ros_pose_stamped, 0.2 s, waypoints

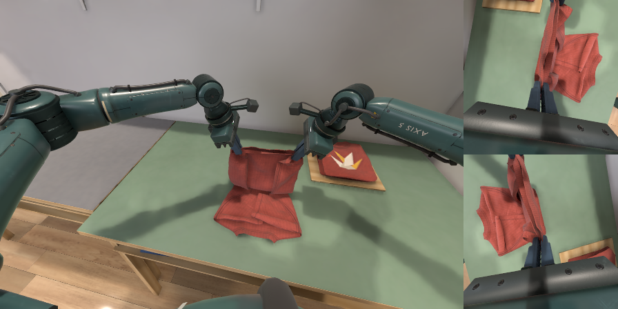R 567 -84 189, 24 32 -92, 97 -1 25, 4. L 560 88 191, 24 -32 -92, -97 -1 -25, 5. Base. Head 11 39. Camera 111 17 536, 76 15 -63, 20 -98 0
right_pose: {position: {x: 0.5672, y: -0.0840, z: 0.1895}, orientation: {x: -0.681, y: -0.703, z: -0.203, w: 0.027}}
right_gripper: {position: 0.0041}
left_pose: {position: {x: 0.5600, y: 0.0876, z: 0.1910}, orientation: {x: 0.681, y: -0.704, z: 0.203, w: 0.026}}
left_gripper: {position: 0.0045}
base: {forward: 0.0000, left: 0.0000, turn_left: 0.000}
head: {pan: 0.199, tilt: 0.682}

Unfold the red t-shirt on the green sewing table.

right_pose: {position: {x: 0.5690, y: -0.0842, z: 0.1881}, orientation: {x: -0.681, y: -0.703, z: -0.202, w: 0.028}}
right_gripper: {position: 0.0002}
left_pose: {position: {x: 0.5617, y: 0.0876, z: 0.1897}, orientation: {x: 0.681, y: -0.704, z: 0.202, w: 0.027}}
left_gripper: {position: 0.0001}
base: {forward: 0.0303, left: 0.0000, turn_left: 0.001}
